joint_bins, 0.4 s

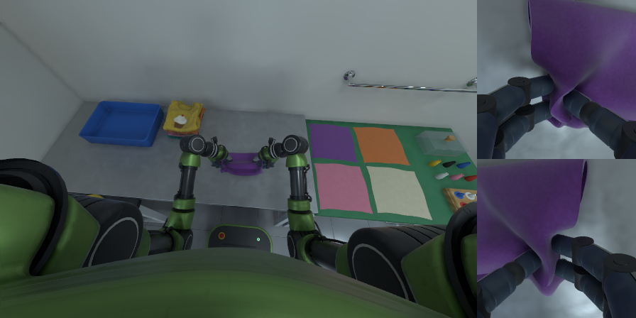R joints -8 0 115 44 -99 110, 460 -83 58, 9 8 -99, -1 -100 -9, 8, tips 0 -21 145, 12 4 147, -12 4 146. L joints -3 -5 121 42 -95 115, 446 117 59, 10 -7 -99, 20 -98 9, 6, tips 0 14 145, 12 -11 146, -12 -7 146. Torso joints 598. Base. Head 5 62. Camera 97 6 784, 47 4 -88, 9 -100 0

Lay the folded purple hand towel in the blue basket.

126 125 143 122 129 127 1 128 128 128 128 128 128 128 128 128 125 126 143 121 128 127 0 128 128 128 128 128 128 128 128 128 128 128 128 128 128 128
